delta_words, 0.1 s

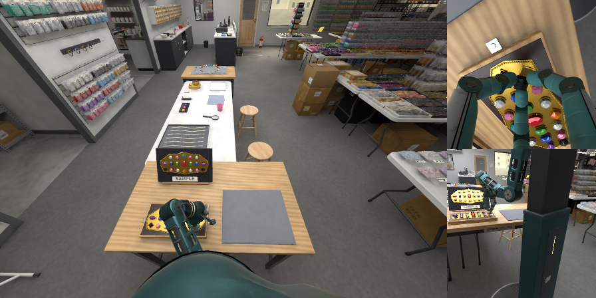R -123 759 261, 1 100 1, -84 1 -54, 16, tips 0 -15 151, 15 8 151, -14 8 151. Base. Head -19 45. Camera 833, 0 71 71, 100 0 0

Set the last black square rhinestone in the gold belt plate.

R left 5 down 6 near 5 tipaway 0 close 15t500507497i488493493m511493494 B500500500
